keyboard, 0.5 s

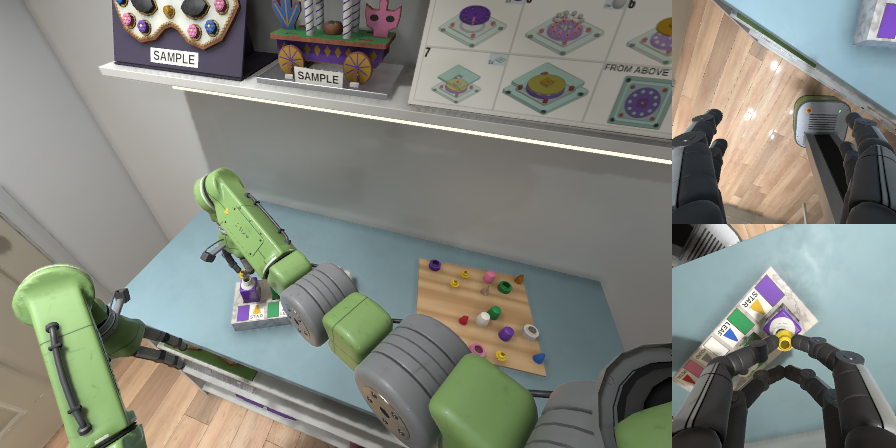R -229 616 455, 0 100 1, -83 0 56, 11, tips 18 -12 146, 18 15 146, -18 6 144, -18 -6 144. L -390 611 218, 0 100 0, 99 0 17, 126, tips 18 74 147, 18 -74 147, -18 -74 147, -18 74 147. Base. Head -10 45. Camera 776, 0 71 71, 100 0 0

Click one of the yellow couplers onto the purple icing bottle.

R> d2 f2 s1 k1 x11
